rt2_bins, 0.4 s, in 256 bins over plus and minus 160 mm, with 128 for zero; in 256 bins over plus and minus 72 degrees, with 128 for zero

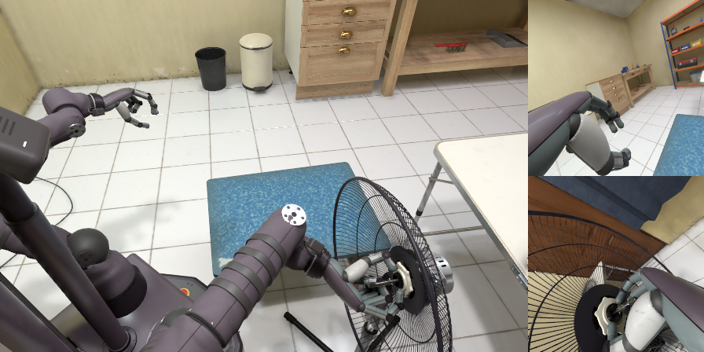R 350 -548 800, 71 -70 5, -56 -61 -55, 19, tips 13 17 122, 16 66 123, 6 36 69, -9 35 61, -22 34 55. L 427 300 794, 50 -30 -81, -87 -17 -47, 34, tips 15 -17 139, 24 -66 140, 6 -66 141, -9 -32 70, -22 -32 62. Camera -80 -558 1406, 57 45 -69, 61 -79 -2

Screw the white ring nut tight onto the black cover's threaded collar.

0 128 128 128 148 110 126 247 128 130 127 128 126 128 128 129 127 128 129 127 127 129 127 128 128 128 128 128 128 179 128 128 128 128 128 128 128 128 128 128 128 128 128 128 128
